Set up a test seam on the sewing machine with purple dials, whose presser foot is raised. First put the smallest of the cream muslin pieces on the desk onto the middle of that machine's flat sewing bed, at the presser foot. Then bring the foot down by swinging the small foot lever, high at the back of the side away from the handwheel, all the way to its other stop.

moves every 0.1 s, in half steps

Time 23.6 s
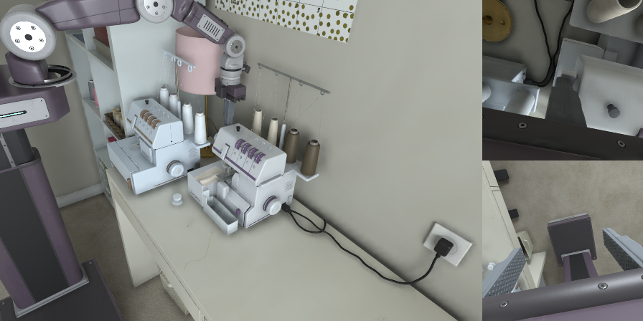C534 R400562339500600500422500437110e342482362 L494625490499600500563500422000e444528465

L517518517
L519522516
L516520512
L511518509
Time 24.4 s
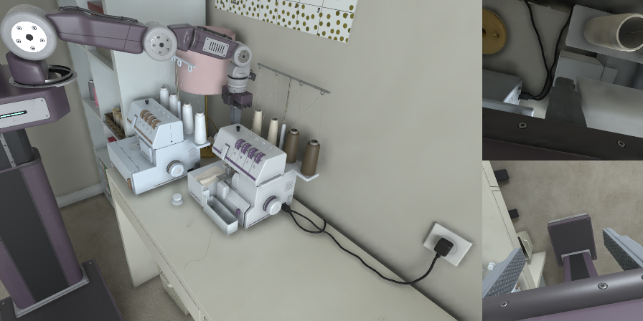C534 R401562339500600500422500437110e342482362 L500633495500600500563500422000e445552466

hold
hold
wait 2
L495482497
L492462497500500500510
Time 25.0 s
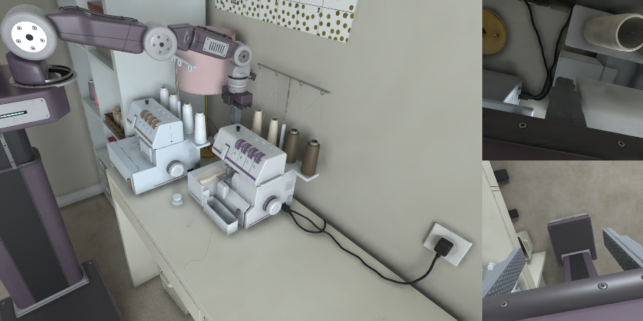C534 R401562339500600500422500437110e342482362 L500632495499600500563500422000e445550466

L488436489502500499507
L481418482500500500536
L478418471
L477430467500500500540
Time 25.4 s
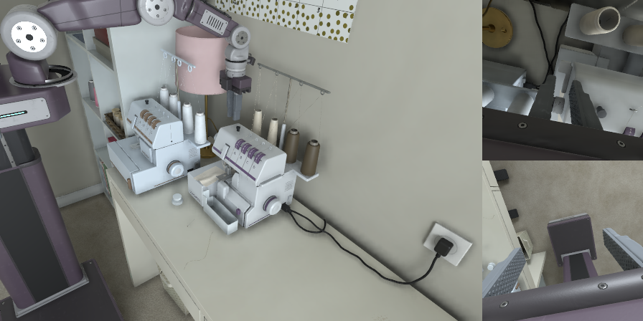C534 R401562339500600500422500437110e342482362 L498617491500600501563500422035e444527465

L476436463500500500533
L476438460498500501540
L479440460498500501530
L479444463498500501524
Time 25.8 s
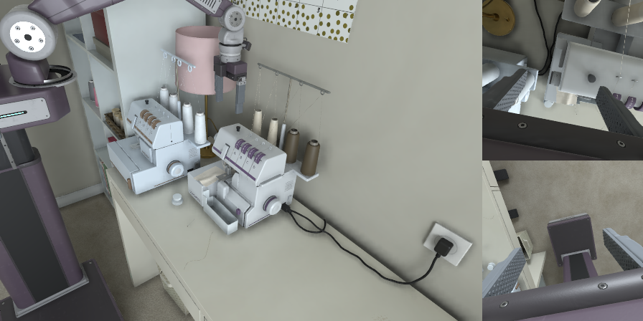C534 R401562339500600500422500437110e342482362 L494604483501600501563500422099e439510459

L484456472
L489470481
L492486491
hold
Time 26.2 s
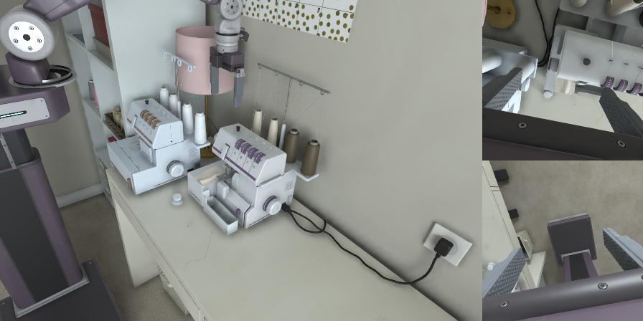C534 R400562339500600500422500437110e342482362 L492597479500600501563500422110e437504457

hold
hold
hold
hold
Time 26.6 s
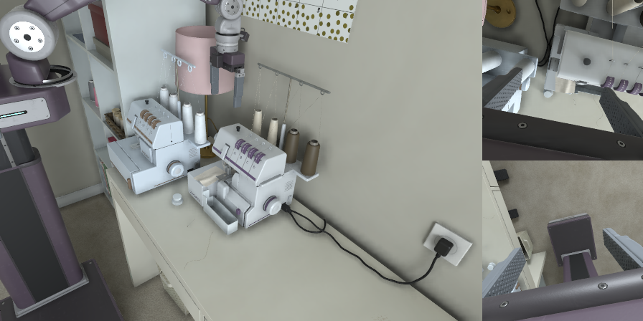C534 R401562339500600500422500437110e342482362 L492597479500600500563500422110e437504457

hold
hold
hold
hold
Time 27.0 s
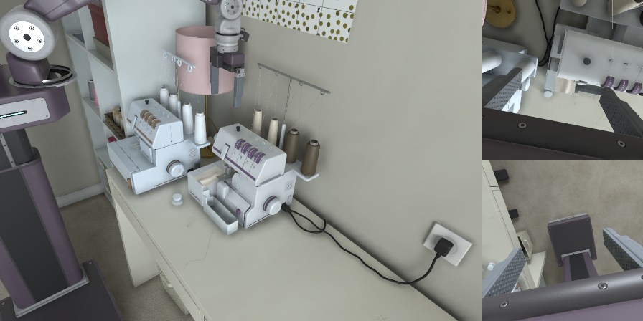C534 R401562339500600500422500437110e342482362 L492597479500600500563500422110e437504457

hold
hold
hold
hold
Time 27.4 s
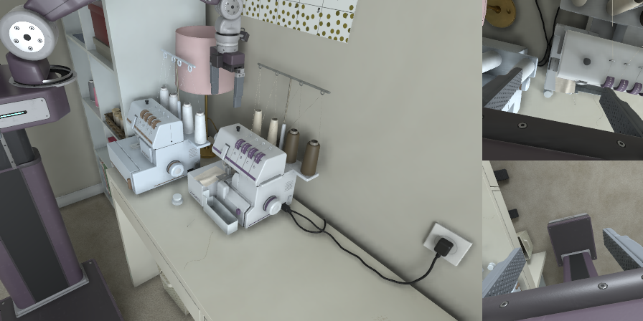C534 R401562339500600500422500437110e342482362 L492597479500600500563500422110e437504457

done
